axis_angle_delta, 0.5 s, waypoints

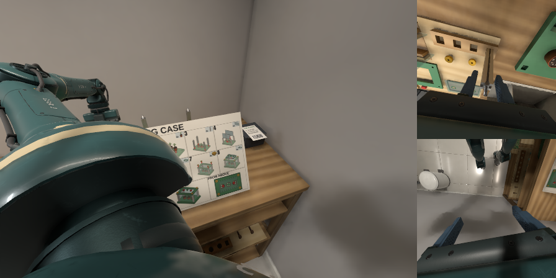R 329 -125 383, 0 0 -100, 0 100 0, 110. L 68 721 128, -10 -33 -94, 95 -31 0, 39. Base. Head 53 38. Camera 81 69 540, 47 62 -62, 80 -61 0

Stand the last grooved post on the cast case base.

right position: 0.0 0.0 0.0
left position: 0.0 0.0 0.0; rotation: 0.54 0.51 -0.67 0.7; gripper: 0.0
base: 0.0 0.0 0.0
